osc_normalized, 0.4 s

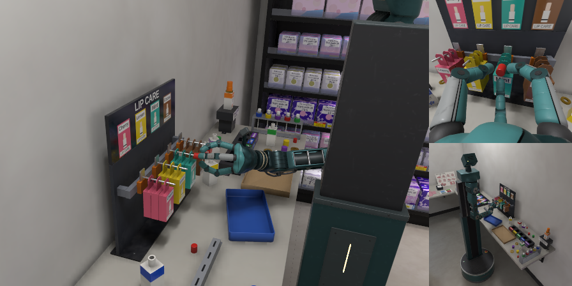R -110 453 231, -23 97 -2, 85 19 -50, 29, tips 0 -23 152, 20 11 152, -20 11 152. Base. Camera -1019 153 708, 88 26 -41, 30 -95 5

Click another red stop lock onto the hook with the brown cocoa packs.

[0.044, -0.247, -0.020, 0.040, -0.103, 0.003, 0.52, 0.000, -0.017, 0.004, 0.021, 0.016, 0.000, -0.020, 0.015, 0.000, 0.000, 0.000, 0.000]
